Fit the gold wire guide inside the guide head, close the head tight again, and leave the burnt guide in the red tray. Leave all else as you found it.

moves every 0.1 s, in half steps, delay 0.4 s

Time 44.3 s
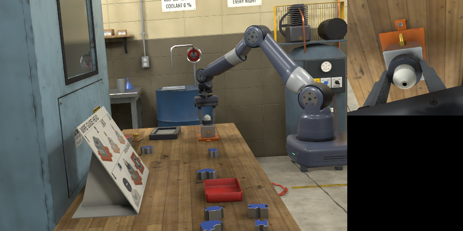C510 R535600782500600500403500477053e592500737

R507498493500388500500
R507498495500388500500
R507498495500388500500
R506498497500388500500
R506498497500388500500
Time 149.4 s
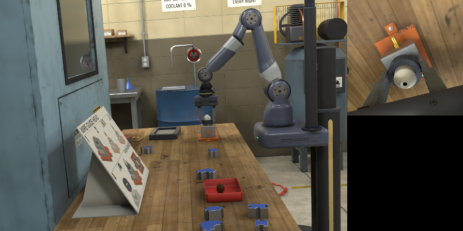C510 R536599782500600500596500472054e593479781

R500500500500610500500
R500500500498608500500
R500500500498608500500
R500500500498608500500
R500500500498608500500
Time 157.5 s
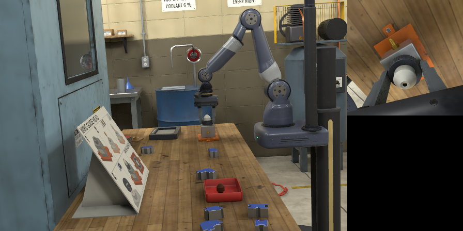C510 R536600782500600500404500526054e592479781

hold
R500498502500502500500
R500496502500502500520
R500482500
R500464500
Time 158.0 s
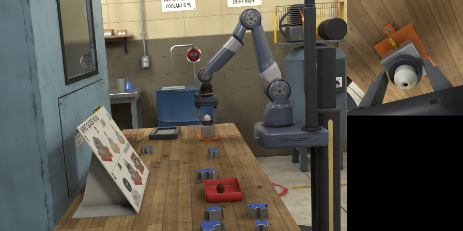C510 R536600782500600500404500527069e592479781

R500440500
R502420504
R511408513
R526410525
R542432540
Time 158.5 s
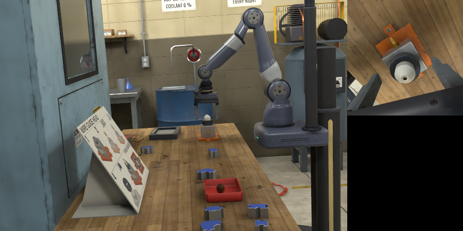C510 R536595782500600500404500528090e595478781

R551460551
R548482547
R535496534
R517500516
R506500505
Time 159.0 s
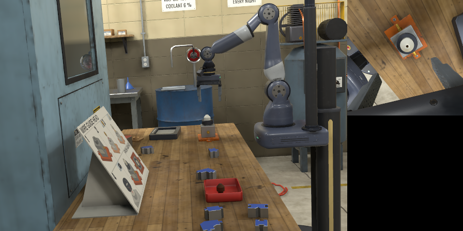C510 R542573789500600500404500528090e614475781

R500500502
hold
hold
hold
hold
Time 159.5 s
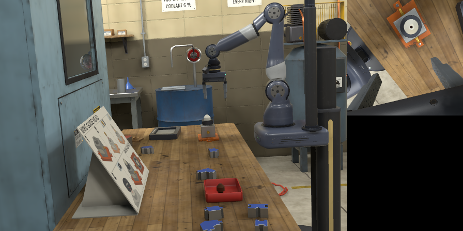C510 R548572794500600500404500528090e621474781

hold
hold
hold
hold
hold
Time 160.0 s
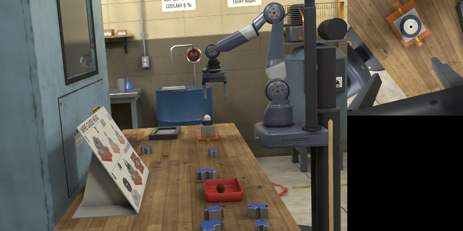C510 R548572794500600500404500528090e621474781

hold
hold
hold
hold
hold
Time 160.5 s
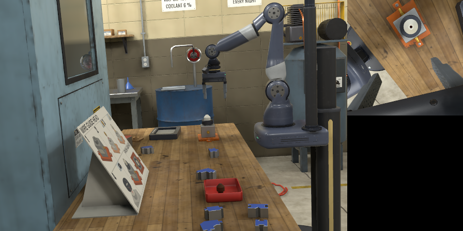C510 R548572794500600500404500528090e621474781

done
